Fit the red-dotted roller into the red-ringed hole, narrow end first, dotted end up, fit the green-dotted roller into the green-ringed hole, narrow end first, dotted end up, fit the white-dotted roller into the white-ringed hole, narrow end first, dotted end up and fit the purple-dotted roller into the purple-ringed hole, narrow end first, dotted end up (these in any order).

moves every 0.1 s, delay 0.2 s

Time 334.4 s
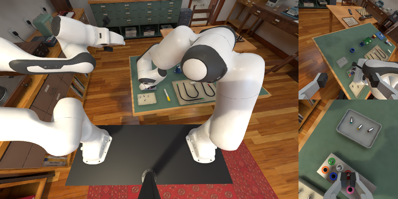C557 R497667396468586540578500562007e547547322 L454582401557555561582468452080e351550287

hold
hold
R500502500
R500504500
R500506500
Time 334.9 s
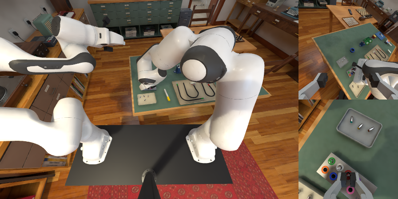C557 R497667396468586540578500562007e546547322 L454582401557555561582468452080e351550287

R500505500
R499504500
R500503500
R500502500
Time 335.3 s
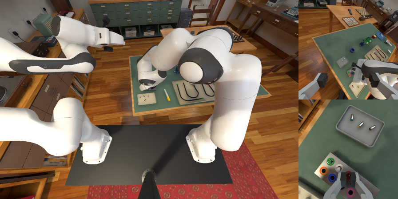C557 R497670396468586540578500562007e545548322 L454582401557555561582468452080e351550287

hold
hold
R500501500500500500510
hold
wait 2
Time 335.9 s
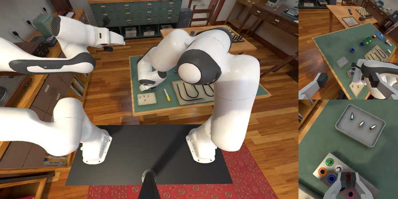C557 R497670396468586540578500562007e544549322 L454582401557555561582468452080e351550287

hold
hold
R500499500
R500493500
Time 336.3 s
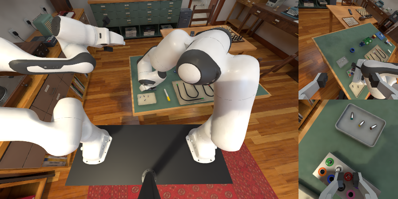C557 R497671396468586540578500562017e544549322 L454582401557555561582468452080e351550287

R500486500500500500540
R503477497500500500540
R507471492500500500540
R511464486500500500523
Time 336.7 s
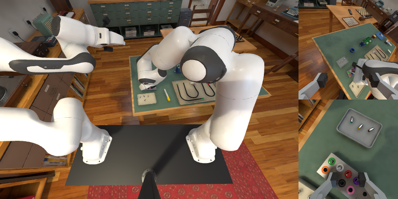C557 R497666396468586540578500562049e546547322 L454582401557555561582468452080e352550287

R514462481
R517464480
R516470480
R512479484
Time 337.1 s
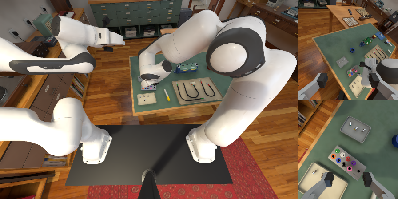C557 R502650389468586541578500562061e560538319 L454582401557555561582468452080e351550287

R508488489
R504496494
hold
hold
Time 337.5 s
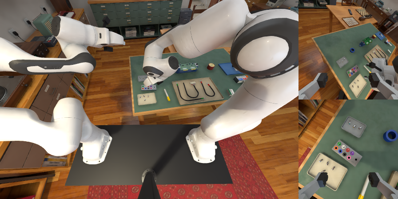C557 R507641383468586541578499562080e570532313 L454582401557555561582468452080e351550287

hold
hold
hold
hold
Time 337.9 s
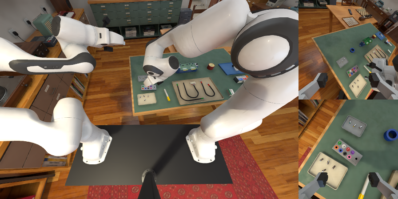C557 R507641383468586540578500562080e570532313 L454582401557555561582468452080e351550288

hold
hold
hold
hold
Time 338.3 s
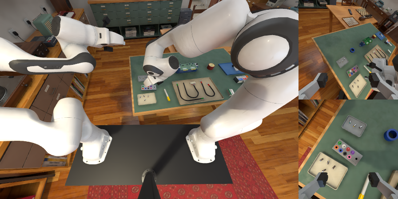C557 R507642383468586540578500562080e570532313 L454582401557555561582468452080e352550287

hold
hold
hold
hold
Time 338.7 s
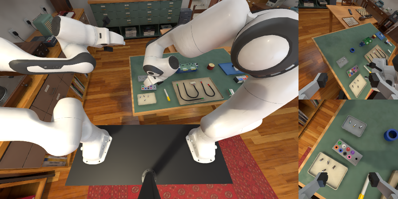C557 R507642383468586540578500562080e570532313 L454582401557555561582468452080e352550287

done
